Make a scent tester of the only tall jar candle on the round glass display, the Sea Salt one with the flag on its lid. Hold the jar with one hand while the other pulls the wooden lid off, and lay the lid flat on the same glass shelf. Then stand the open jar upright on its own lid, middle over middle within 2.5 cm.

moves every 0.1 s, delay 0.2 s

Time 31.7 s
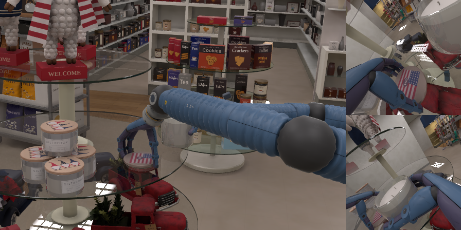C518 R513630620436517425424500565106t514480641i522600642m505601642r489603638e661643718 L487645586501600498576498435105t515515642i523395642m506394642r489399637e578584472

Rt505538506r501494500 Lt500472503i498525501m500514500r501506500
L502497500t500490502i499508501m500505500r500502500
Lt500501500i500499500m500499500r500499500
hold
Li500499500m500499500r500498500
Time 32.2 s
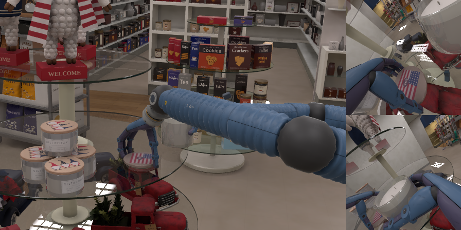C518 R513630620436517425424500565106t514480641i522600642m505601642r489603638e661644717 L487645586501600498576498435107t515517642i523395642m506394642r489399637e578584472

R502496500 L502496501t500499500i500499500m500499500
R499492497 L503491501t500501500i500497500m500497500r500497500
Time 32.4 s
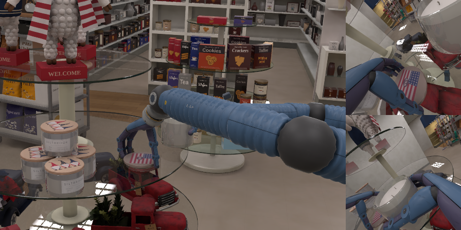C518 R513630620436517425424500565106t514480641i522600642m505601642r489603638e661644717 L487645586501600498576498435110t515518641i523393641m506393642r489398637e578584472

R496489493 L504485499t500507498i500493500m500493499r500492500
R493487488 L505478495t500512495i500492498m500490496r500487498
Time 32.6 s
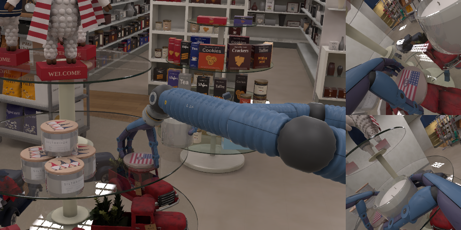C518 R513630620436517425424500565106t514480641i522600642m505601642r489603638e661644717 L487645586501600498576498435111t515518642i523392641m506392642r489397637e578584472

R491487485 L505474488t500514494i500491496m500489495r500486496
R486489480e480494480 L505474476t500511494i500494496m500492495r500490495
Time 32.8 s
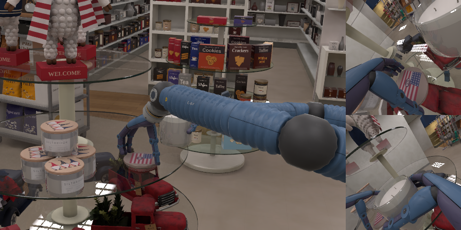C518 R511628618436517425424500565106t514480641i522600642m505601642r489603638e659643716 L487641586501600498576498435116t515522641i523387641m506388641r489392638e579583472

R482491474e476495474 L504479465t500507496m500497498
R478495469e473497469 L504482457
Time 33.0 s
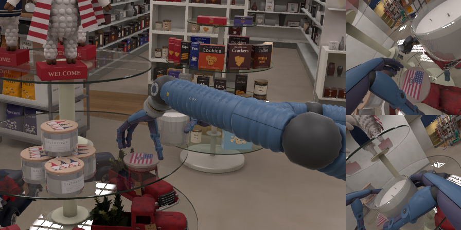C518 R508626614436517425424500565106t514480641i522600642m505601642r489603638e656642713 L488636582500600498576499435116t515531637i523383639m506381638r489383635e580581470

R476496467e472498466 L505482456
R476498467e472499464 L505483455
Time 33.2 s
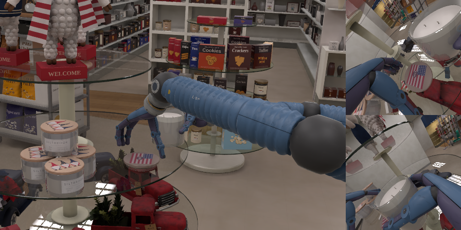C518 R504626608436517425424500565106t514480641i522600642m505601642r489603638e652641709 L488633574500600498576499435116t515534635i523380637m506379636r489380632e582581465

R476496468e473500462 L505482457
R478495470e475499462 L505482460
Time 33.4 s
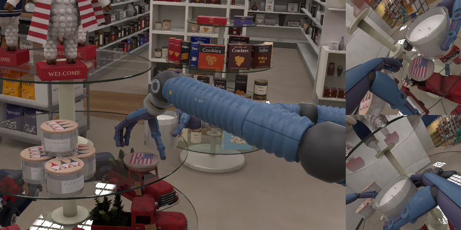C518 R498626601436517425424500565106t514480641i522600642m505601642r489603638e646640702 L488630565500600499576499435116t515534634i523380637m506379637r489380632e585581458

R480495472e478499464 L505483464
R485496479e482498470 L504488472
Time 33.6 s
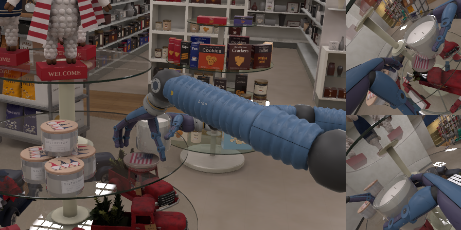C518 R492626594436517425424500565106t514480641i522600642m505601642r489603638e641640695 L489626555500600499576499435116t515534635i523380637m506379637r489380632e588582451

R490497486e487499477 L503491482
R496496495e492498486 L502494492
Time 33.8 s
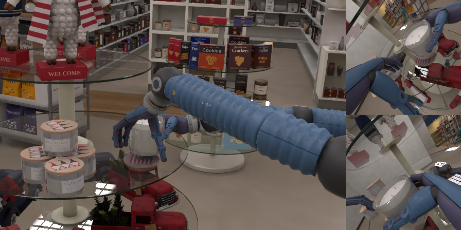C518 R488626589436517425424500565106t514480641i522600642m505601642r489603638e637639689 L489624548500600499576499435116t515534635i523380637m506379637r489380632e591583446

R501496499
hold
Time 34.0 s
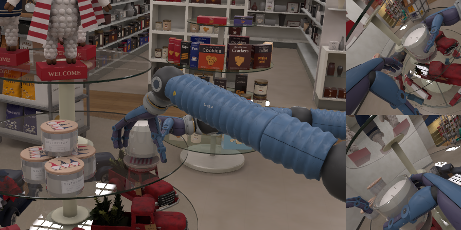C518 R486626586436517425424500565106t514480641i522600642m505601642r489603638e634639685 L489623545500600499576499435116t515534635i523380637m506379637r489380632e592584443

hold
R502495500 L502497500
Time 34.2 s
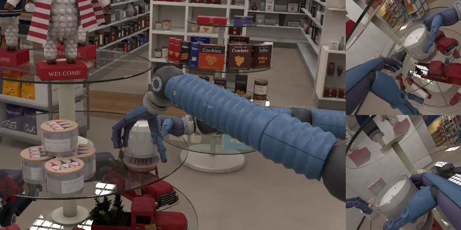C518 R486626586436517425424500565106t514480641i522600642m505601642r489603638e634639684 L489623545501600498576498435116t515534635i523380637m506379637r489380632e592584443

hold
hold
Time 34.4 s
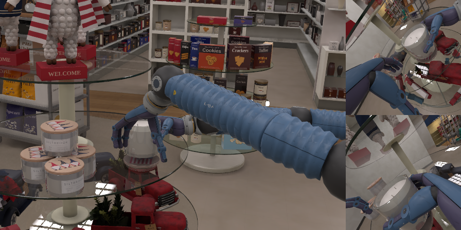C518 R486626586436517425424500565106t514480641i522600642m505601642r489603638e634639684 L489623545501600498576498435116t515534635i523380637m506379637r489380632e593584443

R503495501
hold
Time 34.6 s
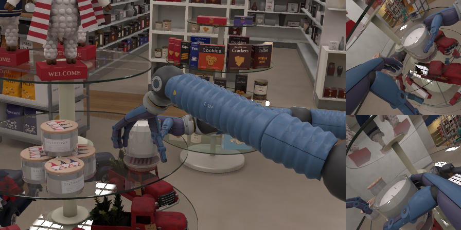C518 R485626586436517425424500565106t514480641i522600642m505601642r489603638e634639684 L489623544501600498576498435116t515534635i523380637m506379637r489380632e593584443

R503495501
hold
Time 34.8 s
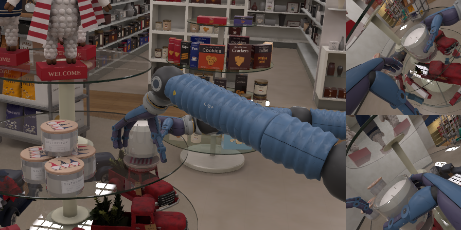C518 R486626586436517425424500565106t514480641i522600642m505601642r489603638e634639684 L489623544501600498576498435116t515534635i523380637m506379637r489380632e592584443

hold
R502502499499500500500
R502508499
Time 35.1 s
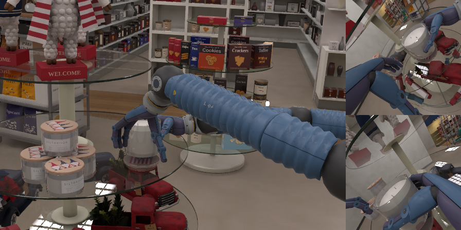C518 R486625586436517425424500565106t514480641i522600642m505601642r489603638e634639684 L489623545501600498576498435116t515534635i523380637m506379637r489380632e592584443

R501510500499500501500
R501506501
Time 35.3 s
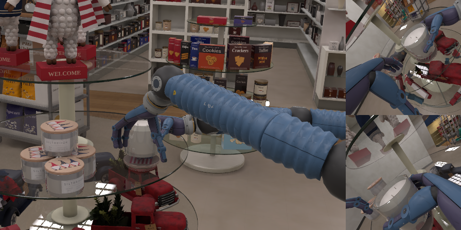C518 R486626586436517425424500565106t515480641i522600642m505601642r489603638e634640684 L489622545501600498576498435116t515534635i523380637m506379637r489380632e592584443

R502503500t505537506i499466498r501493501e498504495
R503501500
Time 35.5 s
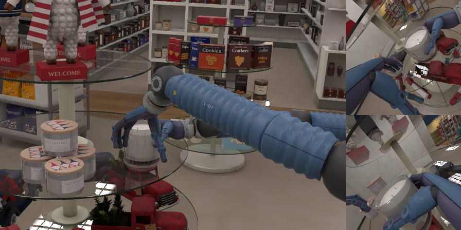C518 R485629585436516425424501565106t515480641i522600642m505601642r489603638e634643683 L489623544501600498576498435116t515534635i523380637m506379637r489380632e592584443

hold
hold
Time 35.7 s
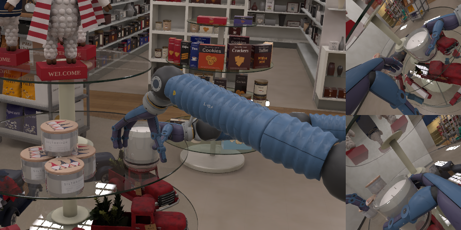C518 R485631585436516425424500565106t515480641i522600642m505601642r489603638e634644683 L489623545501600498576498435116t515534635i523380637m506379637r489380632e592584443

hold
hold
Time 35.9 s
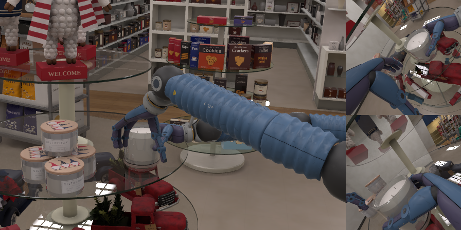C518 R485631585436515425424500565106t515480641i523600642m506601643r489603638e634645683 L489623545501600498576498435116t515534635i523380637m506379637r489380632e592584443

hold
R502497501
Rt503537506
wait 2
R502498501t501518504i499483500m500490499r500497500
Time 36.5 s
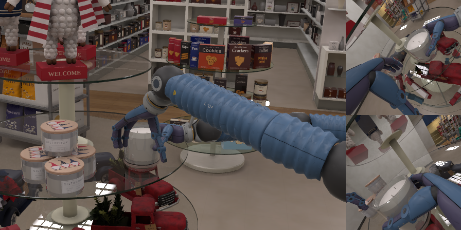C518 R485631585436516425424500565106t515480641i523600642m506601643r489603638e634645683 L489623544501600498576498435116t515534635i523380637m506379637r489380632e592584443

R502497501t501500500i499500500m500499500r500499500
Rt501500498i500501500m500501500r500501500
Rt501500499i500501500
Rt501500499i501500500m500501500r500501500
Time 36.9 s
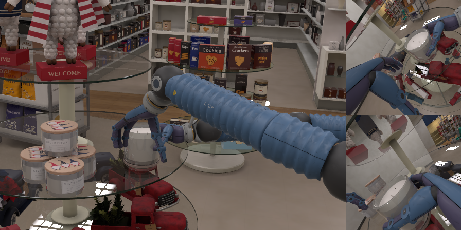C518 R485631585436516425424500565107t515479640i522600642m506601643r489603638e634645683 L489623545501600498576498435116t515534635i523380637m506379637r489380632e592584443

Rt500498500i500501500r500501500
Rt500495499i500505500m500505500r500505500
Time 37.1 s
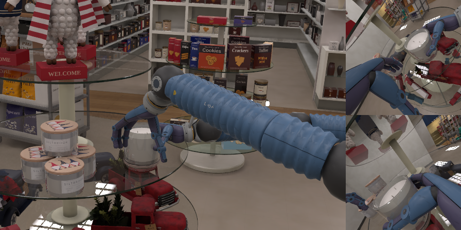C518 R485631585436515425424500565108t515479639i522602642m505602643r489604638e634644683 L489622545501600498576498435116t515534635i523380637m506379637r489380632e592584443

Rt500495500i500509500m500508500r500509499
Rt500495500i500511499m500511498r500512496
R502498501t500494497i500510496m500511495r500512494
